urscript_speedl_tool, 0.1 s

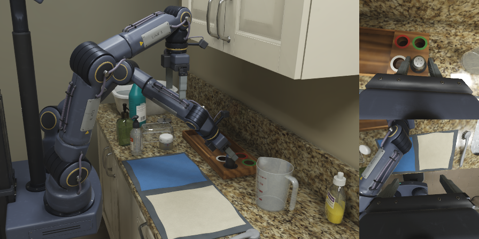R -6 338 1187, 0 100 0, 35 0 -94, 110. L 209 630 1333, 62 74 24, 36 0 -93, 47. Base. Camera 717, 1 35 94, 100 -2 0

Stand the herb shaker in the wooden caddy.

speedl(in_tool([0.000, 0.000, 0.000, 0.00, 0.00, 0.00]), a=5) # right
rq_move(0) # right
speedl(in_tool([0.090, -0.131, -0.126, 0.00, 0.03, -0.01]), a=5) # left
rq_move(147) # left
set_base([0.000, 0.000, 0.00])
